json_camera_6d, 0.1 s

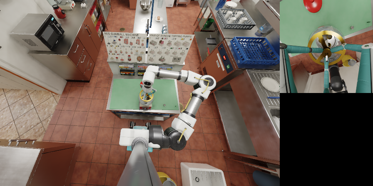R 62 23 899, 1 41 91, 60 73 -33, 25, tips 0 -18 167, 17 11 167, -16 10 168. Base. Camera 2025, 0 -40 -92
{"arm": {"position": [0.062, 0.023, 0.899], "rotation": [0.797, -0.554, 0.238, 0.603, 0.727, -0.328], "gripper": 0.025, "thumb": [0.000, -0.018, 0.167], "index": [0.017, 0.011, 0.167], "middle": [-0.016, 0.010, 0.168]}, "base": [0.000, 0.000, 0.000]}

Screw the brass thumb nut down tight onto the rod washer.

{"arm": {"position": [0.063, 0.023, 0.899], "rotation": [0.999, 0.029, -0.016, -0.033, 0.912, -0.409], "gripper": 0.010, "thumb": [0.000, -0.015, 0.166], "index": [0.013, 0.011, 0.166], "middle": [-0.013, 0.009, 0.166]}, "base": [0.000, 0.000, 0.000]}
